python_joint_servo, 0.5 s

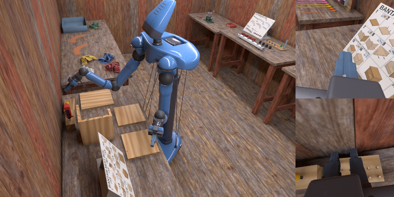R joints 14 33 100 1 -84 -2, 716 -367 217, 73 -16 -66, -21 -98 1, 20. L joints 49 -4 142 3 -63 -2, 397 560 247, 67 69 -27, 72 -70 0, 0. Torso joints 556. Base. Camera 903 1348 1300, -41 -69 -60, -87 50 2
right.servo_j([0.239, 0.574, 1.743, 0.017, -1.467, -0.030])
right.gripper.move(0.020)
left.servo_j([0.850, -0.067, 2.473, 0.055, -1.108, -0.038])
left.gripper.move(0.000)
torso.move(0.556)
base.move(0.000, 0.000, 0.000)

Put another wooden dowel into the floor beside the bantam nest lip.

right.servo_j([0.234, 0.721, 1.379, 0.001, -1.556, -0.023])
left.servo_j([0.850, -0.068, 2.472, 0.056, -1.106, -0.039])
